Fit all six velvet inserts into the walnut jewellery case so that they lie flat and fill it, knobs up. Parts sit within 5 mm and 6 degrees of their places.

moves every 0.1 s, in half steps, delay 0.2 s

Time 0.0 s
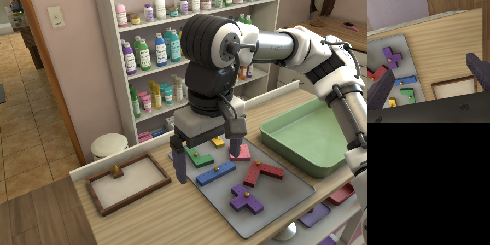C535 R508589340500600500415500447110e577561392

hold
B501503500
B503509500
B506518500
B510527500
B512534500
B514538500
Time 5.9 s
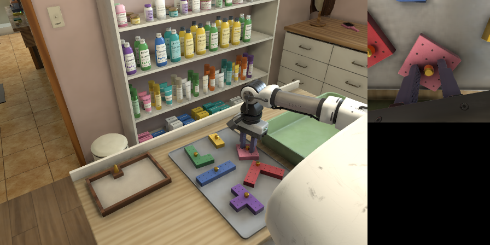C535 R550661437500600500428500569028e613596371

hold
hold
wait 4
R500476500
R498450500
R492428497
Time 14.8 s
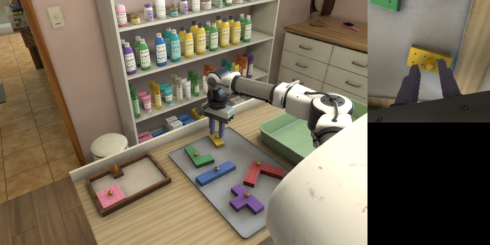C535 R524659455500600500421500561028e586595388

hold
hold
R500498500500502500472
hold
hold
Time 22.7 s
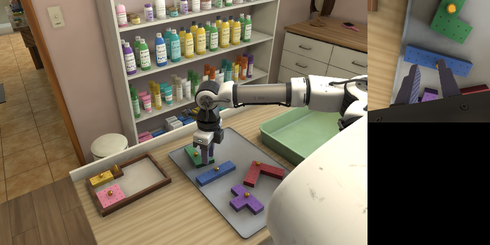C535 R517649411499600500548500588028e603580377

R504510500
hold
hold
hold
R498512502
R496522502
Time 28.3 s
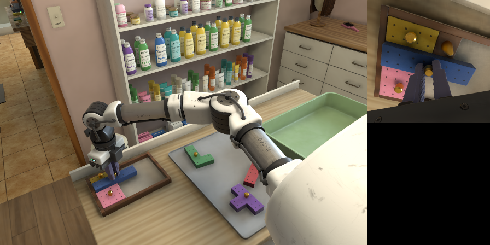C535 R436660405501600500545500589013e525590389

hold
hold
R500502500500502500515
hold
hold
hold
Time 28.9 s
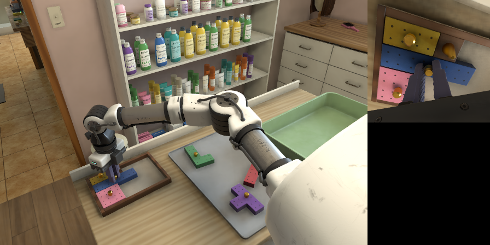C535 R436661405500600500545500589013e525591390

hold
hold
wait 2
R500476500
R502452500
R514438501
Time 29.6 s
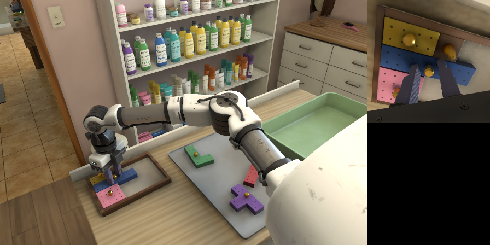C535 R436660405501600500546500589028e525590390

R534444503
R568458505
R600472507
R622482509
R630490510
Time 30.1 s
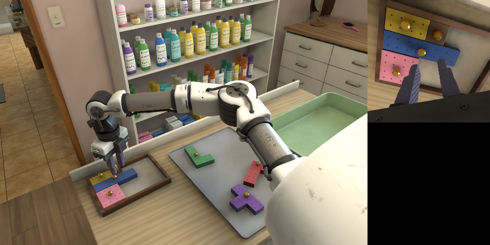C535 R448648406500600500546499589028e538582391

R634494510
R634498510e629494490
R634500510
R632502508
R632500510500502500500
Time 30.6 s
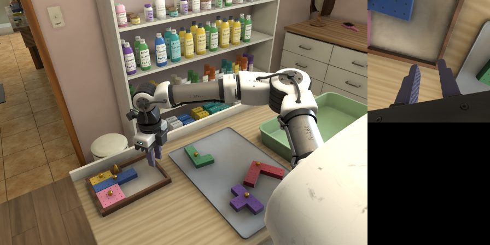C535 R477646409500600501546499589028e569579390

R634500510
R634500510
R634500508
R632502508
R632502510
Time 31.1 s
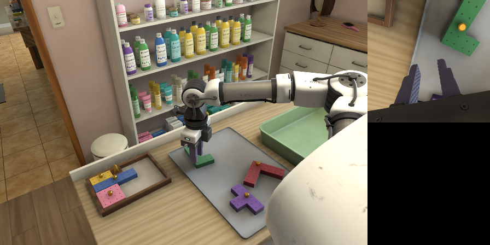C535 R513646412500600501546499589028e598578379

R632504510498502500500
R630506510
R622512507
R606518506
R572526505
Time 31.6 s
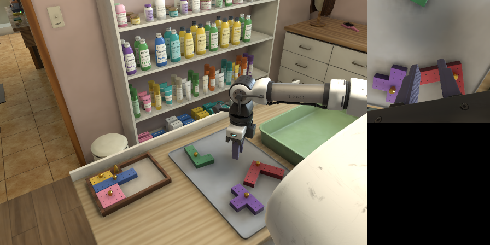C535 R543647414499600500547500588028e620579362

R538530503
R512522501
R502510500
hold
hold
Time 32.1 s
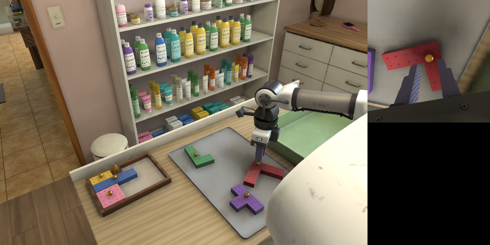C535 R556653415500600500547500588028e624582357

hold
R498512502
R496522504
R496530504
R498528502
R498528500
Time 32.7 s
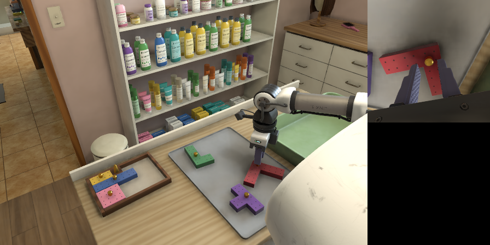C535 R555657416500600500547500588028e624584358

R498526500
R498516500
hold
R502500500
R502500500500500500472
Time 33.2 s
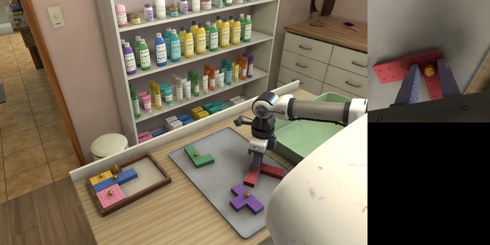C535 R555661416500600500547500588028e624586359

hold
hold
hold
hold
hold
hold
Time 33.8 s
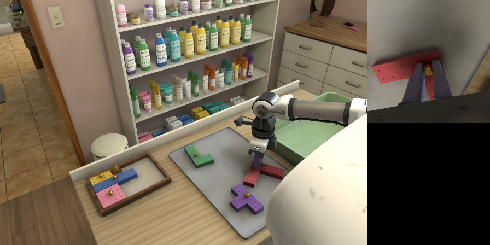C535 R555661416500600500547500588013e624586359

hold
R500476500
R498448500
R490426499500504500500
R474424498500512500500
R440436496500532500500
R406452493500554500500e451464544
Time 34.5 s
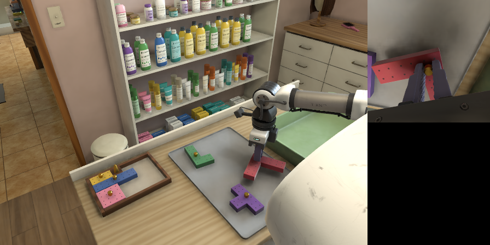C535 R552648416500600500552500585013e623580358

R384470489500572500500e436468557
R382482491500580500500e427470559
R388490492500584500500e427484559
R392494492500586502500e432504557
R394498492500586502500e430504553
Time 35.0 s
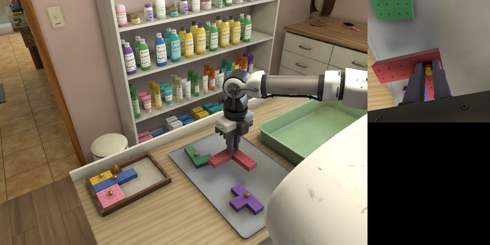C535 R524642413500600500593500537013e607572371

R398500492500586500500e424492547
R398500490500586500500e421494544
R396500490502586500500e421512544
R392504490500586502500e413512542
R388506492500586502500e403500535
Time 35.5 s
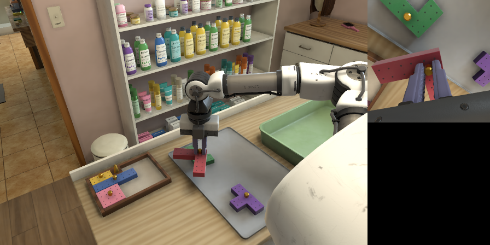C535 R501642410500600500596500472013e588573383

R384512491500582500500e396492528
R384518489500574500500e392500524
R408534493500554500500
R442548496502532502500
R476554498502514502500
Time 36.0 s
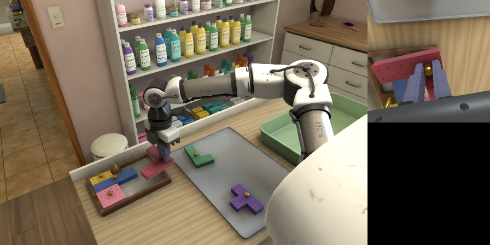C535 R474646408500600500560500420013e562574390

R492548499
R498530500
hold
hold
hold
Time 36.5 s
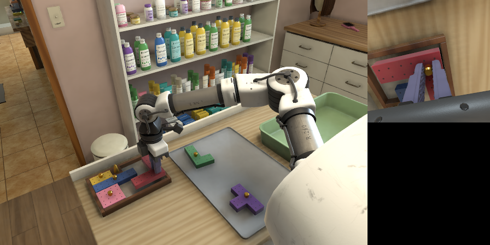C535 R471655408499600501555501416013e559578391

hold
R500502500
R502504500
R502510500
R500514500
R502518498
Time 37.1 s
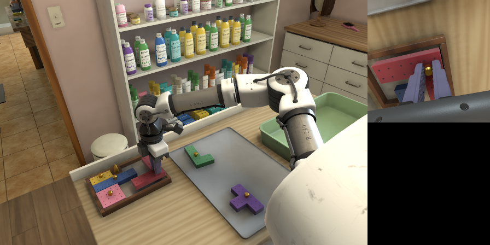C535 R471656408499600501555501417013e559578392

R506520498
R508520499
R504516500
R500510500
hold
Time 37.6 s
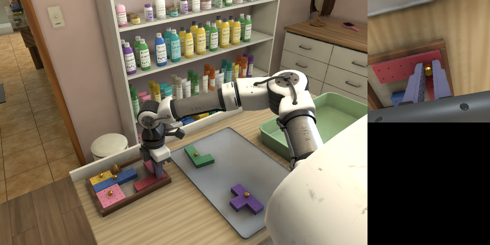C535 R472661407499600501555501416013e560580392

hold
R500502500500500500515
hold
hold
hold
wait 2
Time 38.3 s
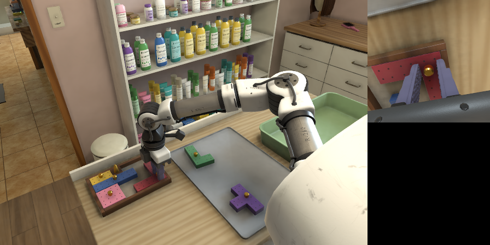C535 R472661407499600501555501417028e560581392

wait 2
R500474500
R502450498
R517436493
R539444487
R572458473
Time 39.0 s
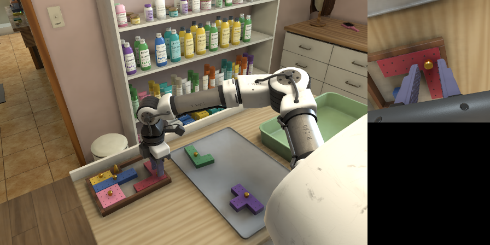C535 R473654407499600501555501417028e561576391

R601472461
R622484453498502498500e625498465
R628492451e631518460
R630498451e630518447
R632502452500502498500
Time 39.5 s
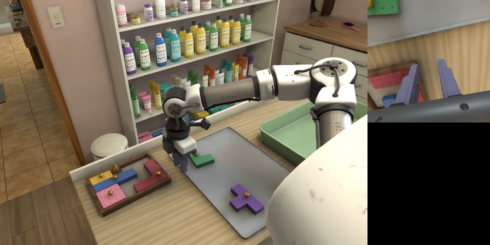C535 R497647398499600501554501416028e586573383

R632504450
R630506449498502500500
R622512453498502500500
R607518458
R572528471
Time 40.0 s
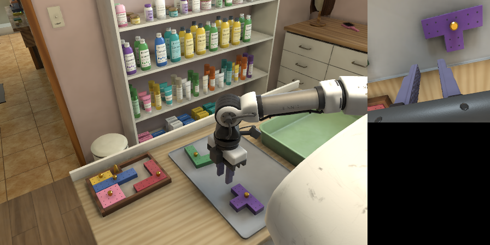C535 R532648385499600501553501415028e616572362

R539532485498500498500
R512524495
R504510498
hold
hold
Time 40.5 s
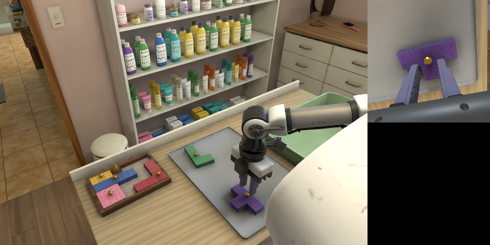C535 R539653382500600500553500415028e624574354

hold
R500512502
R498522504
R498530504
R498530502
R500528500
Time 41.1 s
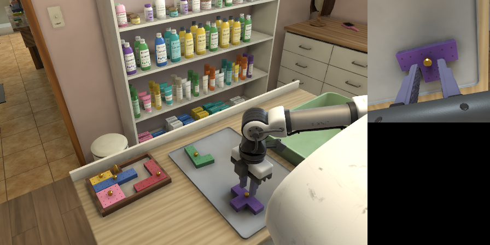C535 R539656383500600500553500415028e623576356

R500524500
R500516500
hold
hold
R502500500500500500472
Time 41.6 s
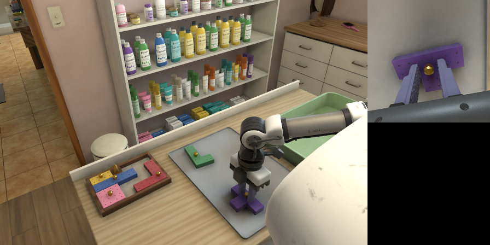C535 R539662383500600500553500415028e623578357

hold
hold
hold
hold
hold
hold
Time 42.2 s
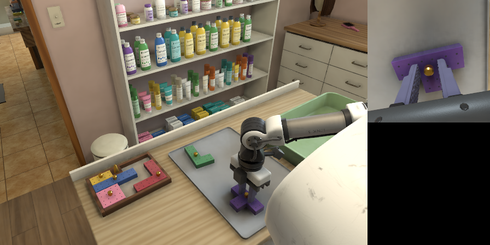C535 R539662383500600500553500415017e623578357

hold
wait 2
R498476500
R498450500e503482488
R492428503500498500500
R479424510500492500500
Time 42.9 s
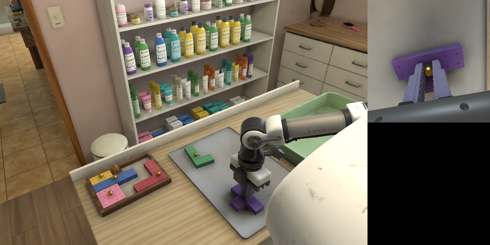C535 R539657383500600500553500415013e623576356

R446434526500480500500
R415452540500466500500
R390472552500452500500
R381482557500442500500
R377490559500434500500
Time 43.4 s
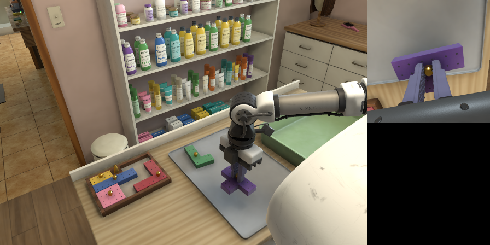C535 R527643389500600500566500425013e611571367

R377494559500428502500
R377500559502424502500
R377502559502424502500e383536562
R377502561502424500500
R377502561502426500500
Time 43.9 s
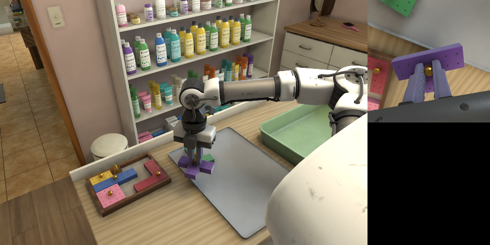C535 R493641404500600500598500482013e582577386

R377504561502428500500
R377508559502434502500
R381514557500442502500
R392522554502450502500
R421538542502464500500
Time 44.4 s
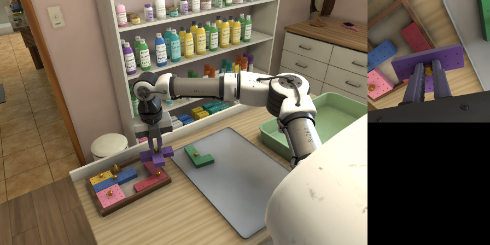C535 R465642417500600500594500535013e550584393

R450550528502480500500
R479554514502492500500
R493550508
R502532502
hold
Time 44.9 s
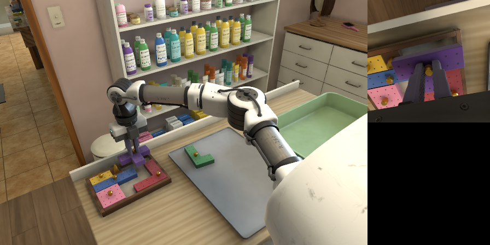C535 R450652424500600500583500555013e536591392

hold
hold
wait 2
R500500502
R502504502
R502510502
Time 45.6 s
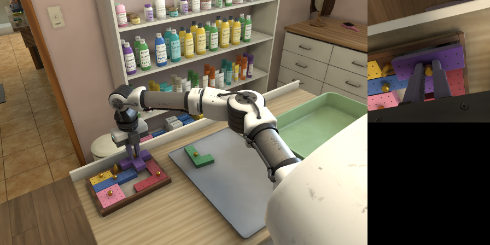C535 R450655424500600501584500555013e536592393

R500516500
R500520500
R500522500
R500520500
R500516500
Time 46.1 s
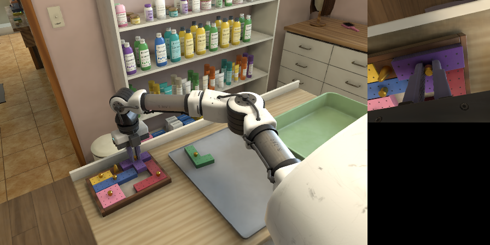C535 R451659424500600500584500555013e536594393

hold
hold
R500502502
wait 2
R500502500502500500515
hold
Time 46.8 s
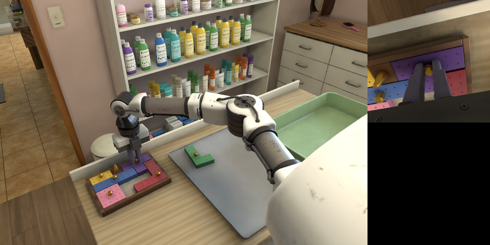C535 R451661424500600500584500555013e536595393

hold
hold
hold
hold
hold
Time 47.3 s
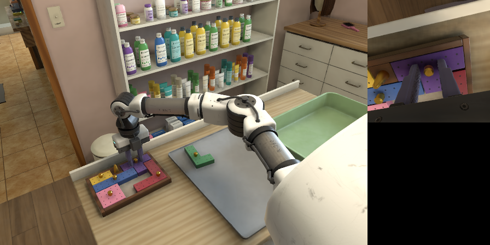C535 R451661424500600501584499555028e536595393

hold
R500476500
R502452500
R514436501
R532442502498500500500
R566454507498498500500
R599470511498496500500
R623484513500494500500
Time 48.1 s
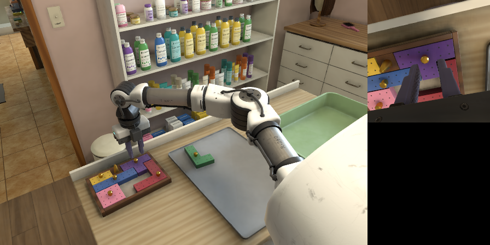C535 R455650425500600501584499555028e542589393

R629494512500494500500
R631500512498494500500
R629504514498494500500
R621512513498494500500
R604520510e584514478
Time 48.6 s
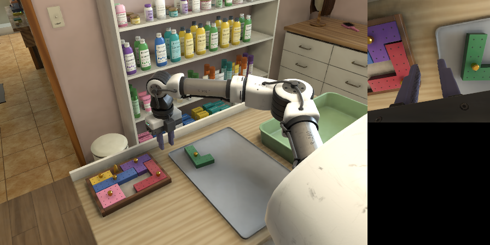C535 R488647429500600501580500559028e572586391

R568528507e553520486
R534532503500498498500
R510524501500498498500
R502510500
hold
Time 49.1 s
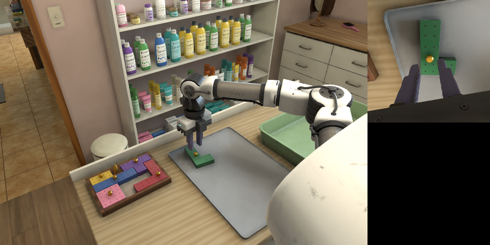C535 R504653430500600501579500562028e584589388

R500500500
hold
R498506500
R498516498
R496526498
R498530500
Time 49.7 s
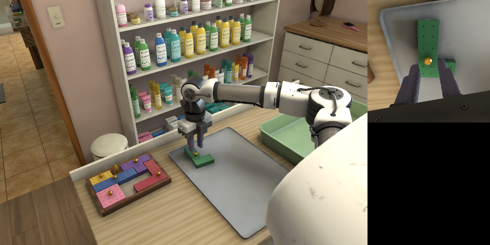C535 R503654430500600500579500561028e584590388

R498530500
R500526500
R500520500
hold
R500504500
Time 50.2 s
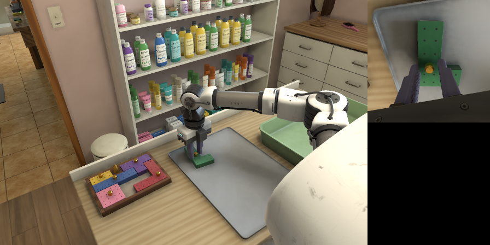C535 R503661430500600500579500561028e584593389

hold
R500500500500500500472
hold
hold
hold
hold
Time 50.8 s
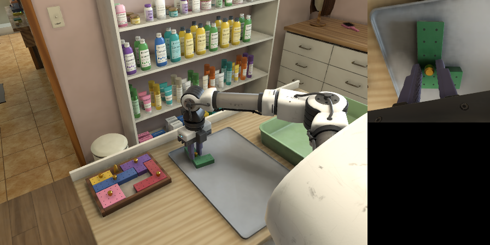C535 R503661430500600500579500561013e584594389

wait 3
R500476500
R500452500
R494428496500504500500
R481422491500510500500
R452430476500528500500
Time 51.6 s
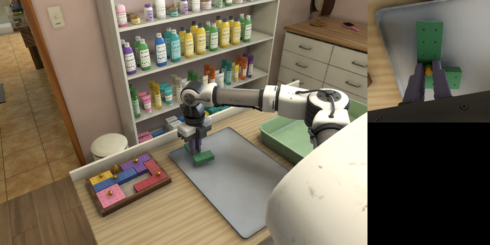C535 R502652430500600500580500560013e584590389

R422448464500548500500
R405470453500566500500
R401482451500576500500
R403492453500582500500
R405498455500584500500
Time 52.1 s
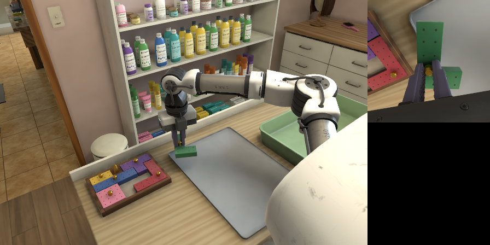C535 R483642420500600501599500515013e571581391

R407502455500584500500
R405504453500582502500
R401510451500578502500
R403520453500570500500
R424538464500550500500e432518499
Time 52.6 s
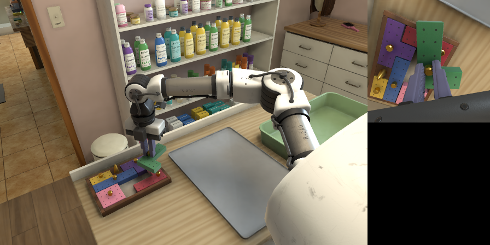C535 R462643409500600500589500453013e551578392

R456552477500528500500e458530503
R483556491
R494546498
R500528500
hold
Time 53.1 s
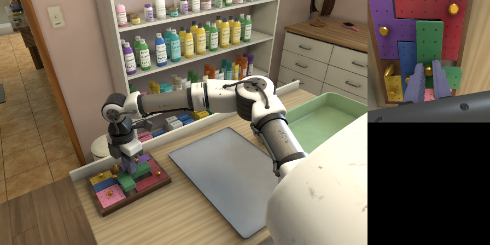C535 R451654403500600500575500434013e540584392

R500500500
hold
R500500500500502500500
hold
hold
hold
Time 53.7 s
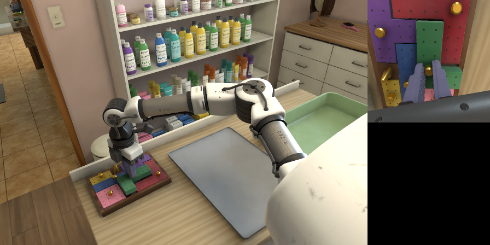C535 R451655403500600500574500433013e540584392

R500502500
R498504502
R498510502
R500514500
R500518498
R500520500
R500520500
